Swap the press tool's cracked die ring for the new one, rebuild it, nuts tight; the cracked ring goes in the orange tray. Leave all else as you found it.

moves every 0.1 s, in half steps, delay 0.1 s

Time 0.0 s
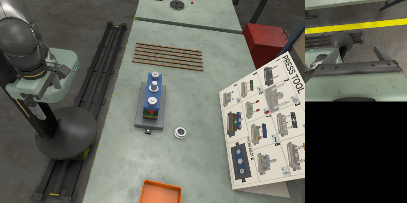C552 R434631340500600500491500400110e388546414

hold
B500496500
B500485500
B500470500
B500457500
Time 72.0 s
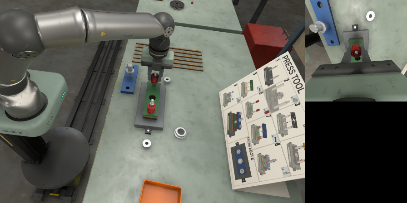C552 R517640383500600500600500491029e438570340

R500426507
R500456523e505498516
R499492542e515506517
R499534561e523510519
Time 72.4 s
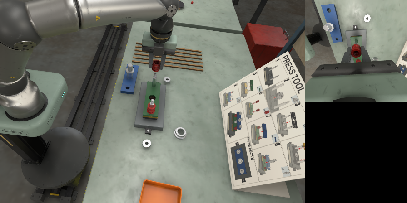C552 R517626385500600500600500491029e436567344

R498562568
R498578568
R498582564
R498586559
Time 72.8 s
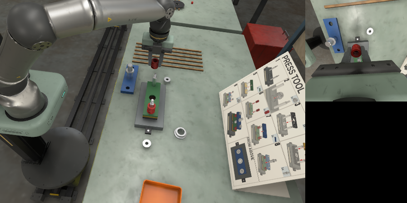C552 R516638399500600500600500491029e442570348

R497586555
R497578543e534530515
R499566533e529528511
R500546516e519518505
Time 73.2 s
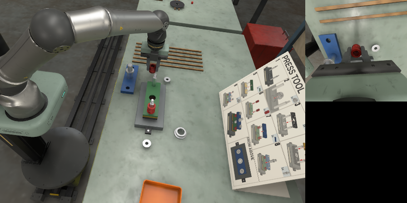C552 R516656411500600500600500492029e450576353

R499524505
hold
hold
hold
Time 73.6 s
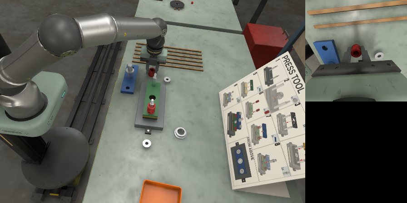C552 R516663413500600500600500491029e452579353

R500500500500500500517
hold
hold
hold
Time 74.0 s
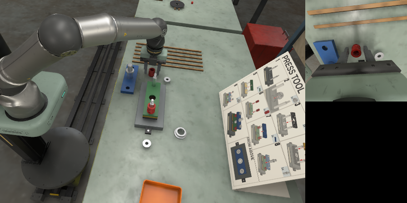C552 R516663413500600500600500491046e452579353

R500486500
R500464500
R500438493
R500416477
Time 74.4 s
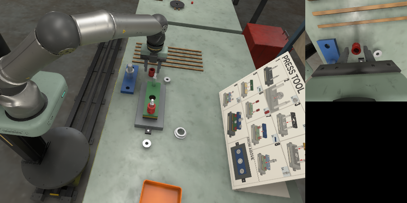C552 R516655413500600500600500491046e450576354

R497412455
R497422435
R498438418e463480461
R499450408
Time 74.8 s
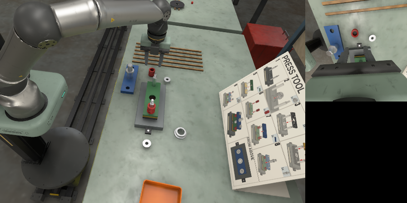C552 R515640402501600500600500491046e443570350

R499464399
R497474395
R499484394
R499490394e470500457
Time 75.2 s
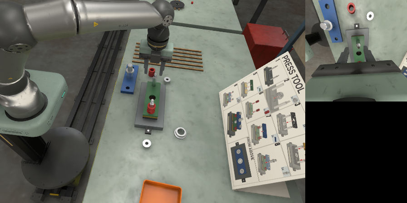C552 R515632379500600501600500491046e434567341

R498500393e474504455
R498510393e478506458
R498522413e484508465
R499538443e493512472
